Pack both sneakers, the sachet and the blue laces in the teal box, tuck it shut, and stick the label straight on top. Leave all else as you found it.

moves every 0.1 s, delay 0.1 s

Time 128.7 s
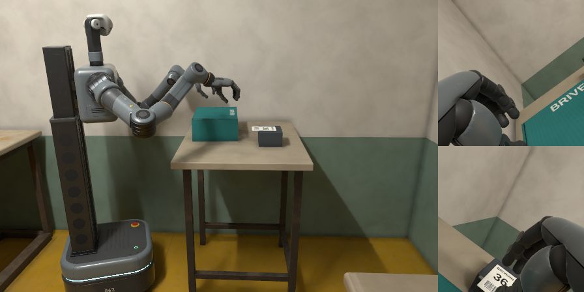C517 R511566654533590529590461519026t517526624i525568625m506568625r486568621e426574569 L483574735550587499414550502028t517476623i526431624m506431624r485430621e374603759

R513513485499482495500
R513516485501482494500
R512519484502482493500
R512522483504483492500
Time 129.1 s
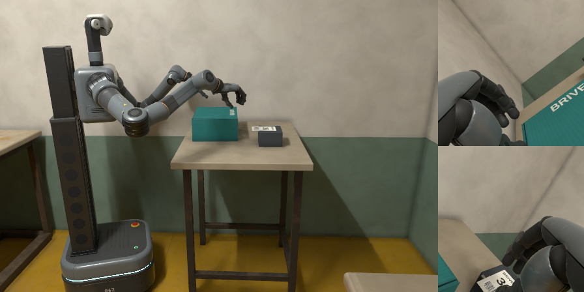C517 R517573647529588538576455546026t517526624i525568625m506568625r486568621e420571561 L483574735550587499413550502028t517476623i526431624m506431624r485430621e374603759

R513525483505484491500
R514528482506485490500
R514528483507486490500
R513531485508487490500
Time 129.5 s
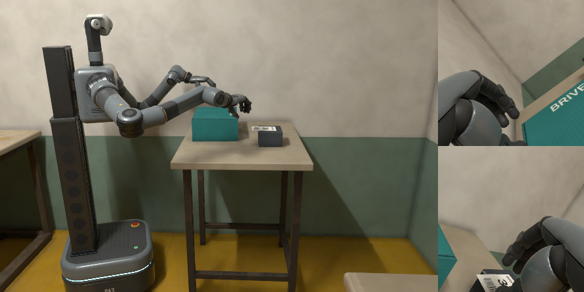C517 R522582641531581549559443557026t517526624i525568625m506568625r486568621e417572560 L483574735550587499413550502028t517476623i526431624m506431624r485430621e374603759

R513532486508487489500
R514535488508487488500
R514534492508489489500
R511529496506491491500
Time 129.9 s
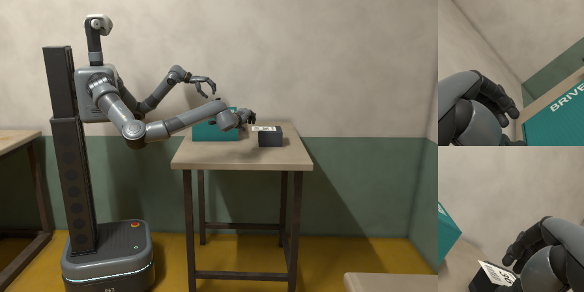C517 R528595634533569564538428558026t517526624i525568625m506568625r486568621e419586571 L483574735550587499413550502028t517476623i526431624m506431624r485430621e374603759

R507521498504494494500
R504510500502497497500
R501503500
hold
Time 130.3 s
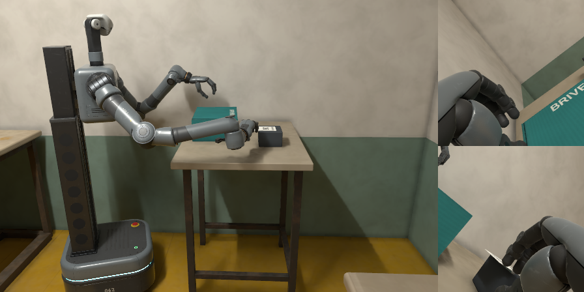C517 R532604634532561572525421556026t517526624i525568625m506568625r486568621e425589582 L483574735550587499413550502028t517476623i526431624m506431624r485430621e374603759

hold
hold
hold
R504499509
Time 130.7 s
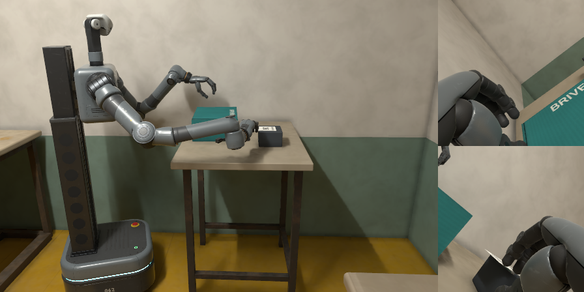C517 R532604634532561572525421556026t517526624i525568625m506568625r486568621e425589582 L483574735550587499413550502028t517476623i526431624m506431624r485430621e374603759

R508499518
R510498523499501500500
R511498524t500501500
R510499523
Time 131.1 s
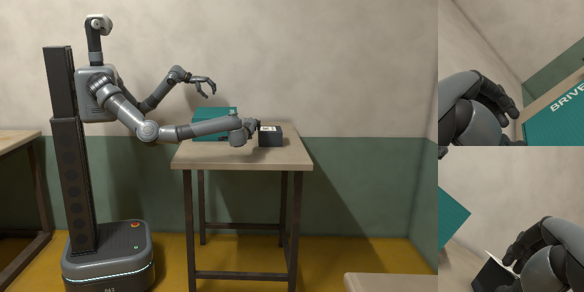C517 R535604641533562571526422556026t517526624i525568625m506568625r486568621e428588585 L483574735550587499413550502028t517476623i526431624m506431624r485430621e374603759

R509499521r500499500
R508500519i500499500m500499500
R507499516
R504500510
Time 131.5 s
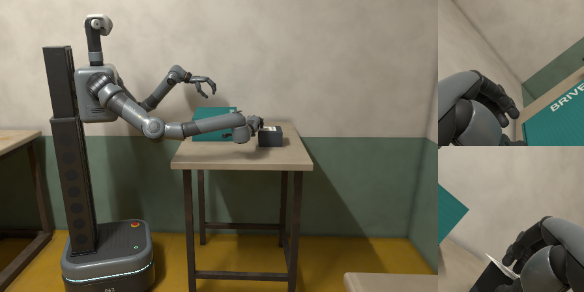C517 R539604650533562571526422556024t517526624i525567625m506568624r486567621e433586592 L483574735550587499413550502028t517476623i526431624m506431624r485430621e374603759

hold
hold
Rt500503500i500497500m500497500r500497500
Rt500505500i500495500m500495500r500495500
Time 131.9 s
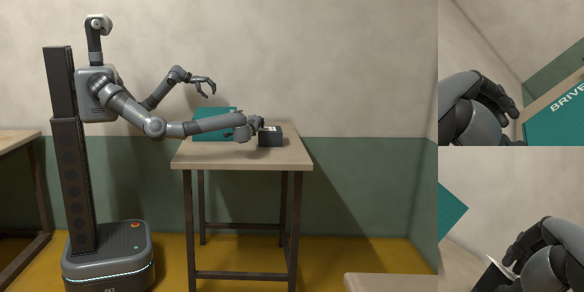C517 R540604652533562571526422556024t517526624i525567625m506567624r486567621e434586593 L483574735550587499413550502028t517476623i526431624m506431624r485430621e374603759

Rt500505500m500495500r500494500
Rt500505500i500495500m500495500r500494500
Rt500505500i500495500m500495500r501494500
Rt500504500i500495500m500499500r501494500
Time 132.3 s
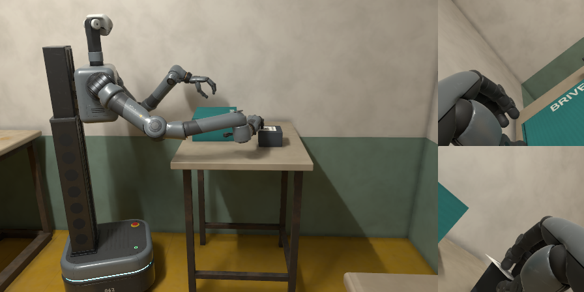C517 R540604652533562571526422556012t517532624i525561625m506561625r486560621e434586593 L483574735550587499413550502028t517476623i526431624m506431624r485430621e374603759

Rt500505500i499494500r501494500
Rt500505500i500500499r501494500
Rt500505500m500501500r500499499
Rt500505500i500501499
